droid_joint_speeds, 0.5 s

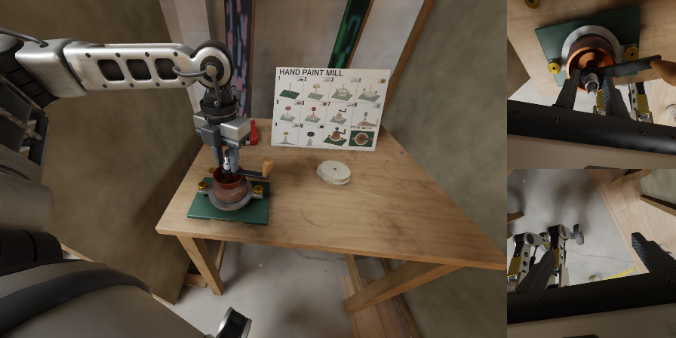R joints 18 130 -22 131 121 -66 20, 269 -380 155, 0 0 -100, 0 -100 0, 110. L joints 113 58 -103 119 -76 90 54, 374 226 146, 0 0 -100, -9 -100 0, 34. Torso joints 373. Base. Head 25 42. Camera 116 35 413, 67 31 -67, 42 -91 0

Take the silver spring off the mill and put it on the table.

[0.00, 0.00, 0.00, 0.00, 0.00, 0.00, 0.00, 0.00, 0.00, 0.00, 0.00, 0.00, 0.00, 0.00, 0.01, 0.88, 0.000, 0.000, 0.000, 0.000, 0.00, 0.00]
